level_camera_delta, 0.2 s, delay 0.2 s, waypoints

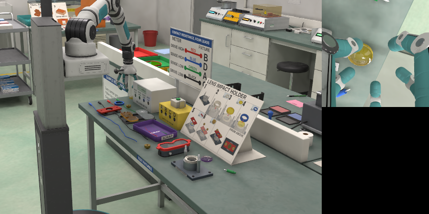R -186 797 2711, 0 100 0, 11 0 99, 66, tips 0 -41 147, 40 -13 146, 24 33 147, -24 33 147, -39 -13 147. Base. Camera 861, 1 32 95, 100 -2 0

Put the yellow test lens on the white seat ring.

R527540493500500500493t500503499i497501500m496495499r503495499l506502499 B500501500
